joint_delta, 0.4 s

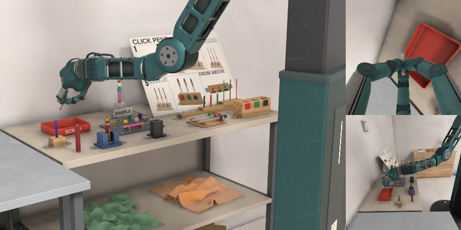R joints -2 25 59 -83 -25 -89, 705 -56 109, 64 -21 -74, -66 35 -67, 0, tips 0 -9 151, 8 4 152, -6 3 152. Torso joints 714. Base. Camera -514 1266 504, 51 -82 -24, -85 -53 0

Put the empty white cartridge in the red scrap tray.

R500528377301494721505t500514491i481489486m518489487 B500500500
